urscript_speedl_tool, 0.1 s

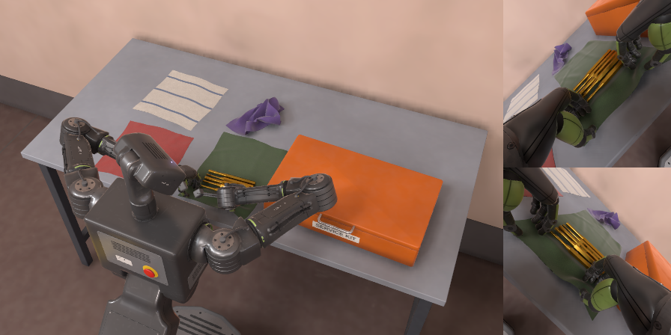R -94 1549 1225, 0 100 5, 20 -4 98, 18, tips 16 38 121, 21 67 124, 4 73 124, -13 70 121, -27 72 109. L -247 1547 1296, 6 100 0, -64 4 -77, 28, tips 16 -29 123, 21 -71 125, 4 -73 125, -13 -71 122, -28 -72 109. Base. Camera 1562, -2 74 67, 100 2 0

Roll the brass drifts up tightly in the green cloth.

speedl(in_tool([0.002, 0.000, 0.004, 0.21, 0.08, 0.00]), a=5) # right
rq_move(193) # right
set_thumb([-0.004, -0.010, 0.006]) # right
set_index([0.000, 0.000, 0.000]) # right
set_middle([0.000, 0.000, 0.000]) # right
set_ring([0.000, -0.014, 0.000]) # right
set_little([0.000, -0.014, 0.000]) # right
speedl(in_tool([0.007, 0.001, 0.003, -0.20, -0.05, 0.00]), a=5) # left
rq_move(209) # left
set_thumb([0.001, 0.014, 0.006]) # left
set_index([0.000, 0.000, 0.000]) # left
set_middle([0.000, 0.000, 0.000]) # left
set_ring([0.000, 0.000, 0.000]) # left
set_little([0.000, 0.013, 0.001]) # left
set_base([0.000, 0.000, 0.00])
